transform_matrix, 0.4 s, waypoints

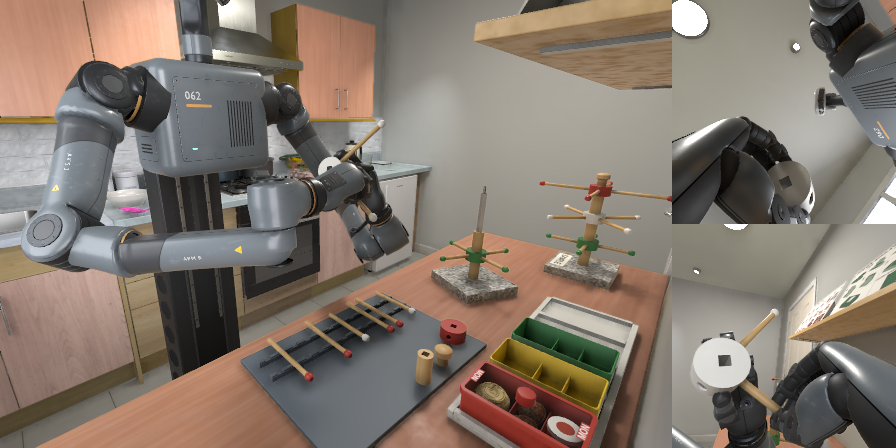R 456 81 325, -25 81 -54, 46 58 67, 2, tips 16 37 123, 24 56 124, 6 56 124, -14 43 56. L 386 104 362, -17 -90 41, 26 -44 -86, 46, tips 19 -14 124, 26 -76 125, 6 -75 125, -14 -43 56. Base. Camera 873 -457 474, -62 72 -30, 76 65 0
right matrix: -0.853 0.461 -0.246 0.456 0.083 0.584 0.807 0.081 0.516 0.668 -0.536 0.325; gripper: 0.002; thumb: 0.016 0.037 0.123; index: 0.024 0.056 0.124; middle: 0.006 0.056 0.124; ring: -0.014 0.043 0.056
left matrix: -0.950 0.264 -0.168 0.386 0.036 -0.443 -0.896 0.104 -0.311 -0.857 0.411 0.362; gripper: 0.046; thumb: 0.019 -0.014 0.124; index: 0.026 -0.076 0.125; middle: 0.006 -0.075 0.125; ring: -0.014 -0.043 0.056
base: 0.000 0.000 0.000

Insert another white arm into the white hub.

right matrix: -0.903 0.354 -0.245 0.457 0.015 0.593 0.805 0.087 0.430 0.723 -0.540 0.331; gripper: 0.000; thumb: 0.025 0.073 0.104; index: 0.022 0.035 0.113; middle: 0.006 0.039 0.115; ring: -0.013 0.043 0.056
left matrix: -0.952 0.264 -0.157 0.389 0.026 -0.440 -0.898 0.105 -0.306 -0.858 0.412 0.360; gripper: 0.031; thumb: 0.020 -0.054 0.111; index: 0.024 -0.051 0.118; middle: 0.006 -0.052 0.117
